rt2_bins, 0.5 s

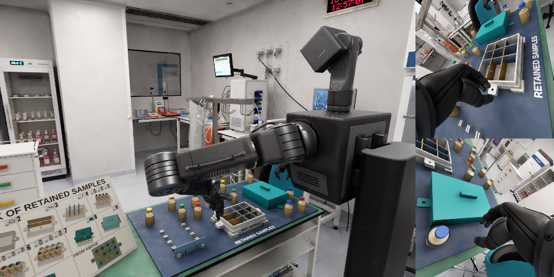R 495 -332 1013, 0 1 -100, 71 70 1, 29, tips 13 18 104, 20 60 106, 5 60 105, -8 34 56, -18 33 50. L 386 181 993, -3 -4 -100, -67 74 -1, 14, tips 13 -26 105, 20 -53 105, 5 -52 105, -8 -34 55, -18 -33 50. Base. Camera -328 695 1515, 82 -53 -22, -54 -84 1

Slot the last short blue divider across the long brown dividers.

0 128 128 128 128 128 128 161 128 128 128 128 128 128 128 128 128 128 128 128 128 128 128 118 179 127 132 126 199 212 128 128 128 128 128 128 128 128 128 128 128 128 128 128 128 128 128 128
